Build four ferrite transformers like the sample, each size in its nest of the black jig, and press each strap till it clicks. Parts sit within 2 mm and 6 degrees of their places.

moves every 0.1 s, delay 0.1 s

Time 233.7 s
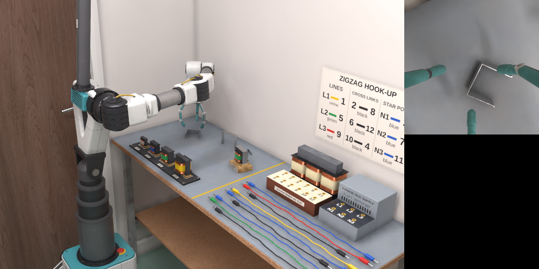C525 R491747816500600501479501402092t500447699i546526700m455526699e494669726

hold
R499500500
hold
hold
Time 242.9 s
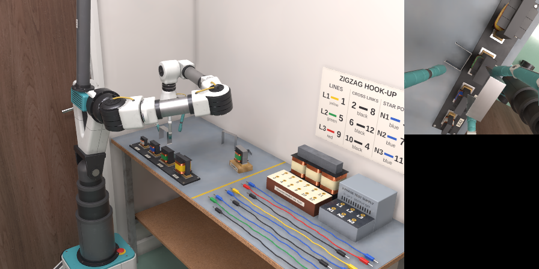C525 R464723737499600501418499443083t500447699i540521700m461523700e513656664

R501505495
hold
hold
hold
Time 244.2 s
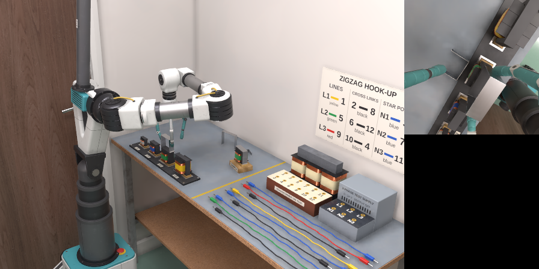C525 R466731734502600502419502442083t500447699i540521700m461523700e514660660

R499515500
R499518501
R499520501
R499521501
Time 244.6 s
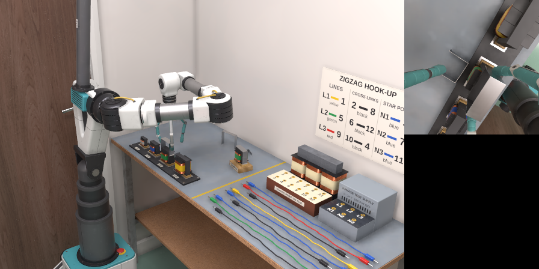C525 R466736734502600502419502442083t500447699i540521700m461523700e514663660

R498520500e500508497
R499515500
R498510500
R499507500
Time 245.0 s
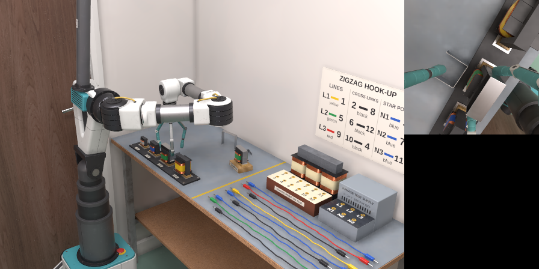C525 R466743734502600502419502442083t500447699i539522700m461523700e514666660

R499506500
hold
hold
hold
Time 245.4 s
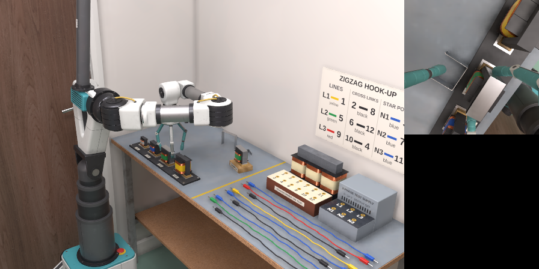C525 R466745734501600502419502442083t500447699i539522700m460523700e514667660

Ri498500500m502500500
Ri499500500m501500500
R498498500t500499500i501500500m499500500
R498496500t500498500i501501500m499501500
R498488501t500497500i502501500m499501500
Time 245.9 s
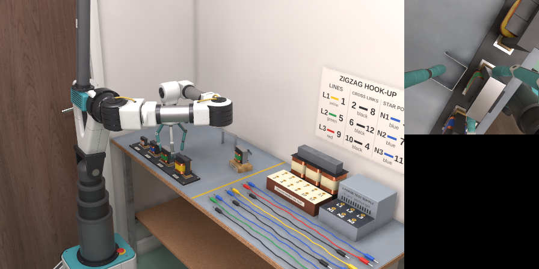C525 R466745734502600502419502442084t500447699i540522700m459523700e514667660

R499480501t500499500i502501500m499501500
R500472501500498499500t500501500
R502470501500494499500t500503500i504503500m496502500
R510473503499487500500
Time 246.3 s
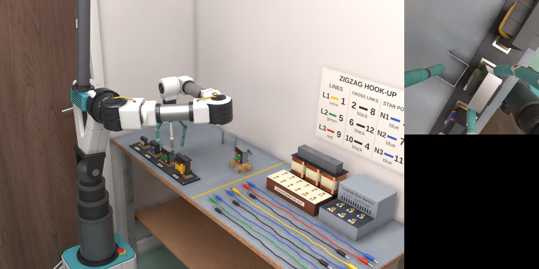C525 R466739734502600502420503441087t500446699i542523700m458524700e514664660

R520480506499480500500
R528487509499474500500i501501500
R533491511499470500500
R536494512499467499500
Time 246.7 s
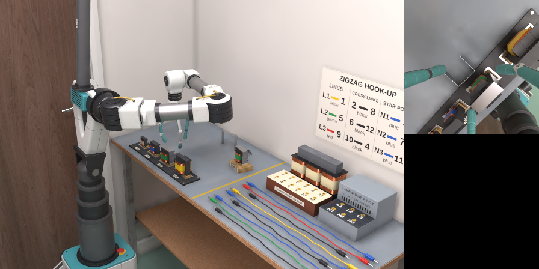C525 R473733736502600502435502424091t500448699i545525700m455526700e514662658

R539495512500466499500e499501490
R541496512500464499500
R543497512500463499500
R544498513499461499500
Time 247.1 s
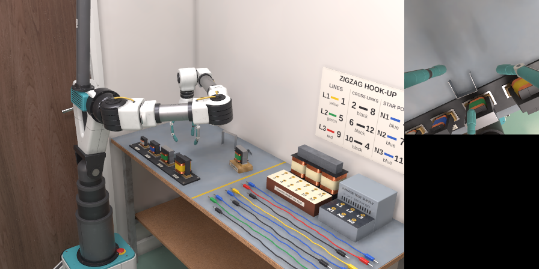C525 R486731740501600501469502405091t500448699i545525700m455526700e514662656

R545498514499460499500
R546498515500459499500
R547498515500458499500
R548498515500458499500
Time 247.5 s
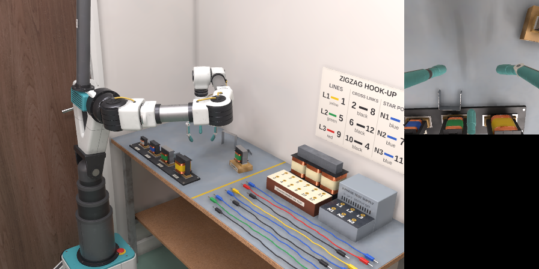C525 R504731745501600501520501402091t500448699i545525700m455526700e514664657

R548499514500458499500e501501509
R547500514500458499500e501501512
R546501514500459499500e501502514
R544502514500460499500e501503516
